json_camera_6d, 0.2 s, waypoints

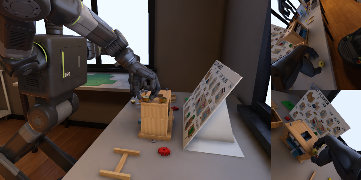R 38 23 674, 2 96 27, 100 -4 8, 29, tips 15 25 124, 24 69 126, 7 68 126, -10 41 63, -22 40 57. L -15 24 1066, 2 96 28, -9 -27 96, 37, tips 15 -21 124, 24 -73 125, 7 -73 125, -10 -40 66, -22 -39 59. Base. Camera 377, -2 -96 -28
{"right": {"position": [0.038, 0.023, 0.674], "rotation": [-0.084, -0.269, 0.960, 0.996, -0.043, 0.075], "gripper": 0.029, "thumb": [0.015, 0.025, 0.124], "index": [0.024, 0.069, 0.126], "middle": [0.007, 0.068, 0.126], "ring": [-0.010, 0.041, 0.063], "little": [-0.022, 0.040, 0.057]}, "left": {"position": [-0.015, 0.024, 1.066], "rotation": [-0.995, 0.047, -0.084, -0.094, -0.273, 0.957], "gripper": 0.037, "thumb": [0.015, -0.021, 0.124], "index": [0.024, -0.073, 0.125], "middle": [0.007, -0.073, 0.125], "ring": [-0.010, -0.040, 0.066], "little": [-0.022, -0.039, 0.059]}, "base": [0.000, 0.000, 0.000]}

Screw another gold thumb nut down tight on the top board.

{"right": {"position": [0.040, 0.024, 0.673], "rotation": [-0.420, -0.236, 0.876, 0.907, -0.133, 0.399], "gripper": 0.029, "thumb": [0.014, 0.024, 0.124], "index": [0.024, 0.069, 0.126], "middle": [0.007, 0.068, 0.126], "ring": [-0.010, 0.041, 0.065], "little": [-0.022, 0.040, 0.059]}, "left": {"position": [-0.015, 0.024, 1.067], "rotation": [-0.995, 0.046, -0.085, -0.094, -0.273, 0.957], "gripper": 0.036, "thumb": [0.015, -0.021, 0.124], "index": [0.024, -0.073, 0.125], "middle": [0.007, -0.073, 0.125], "ring": [-0.010, -0.040, 0.066], "little": [-0.021, -0.039, 0.059]}, "base": [0.000, 0.000, 0.000]}
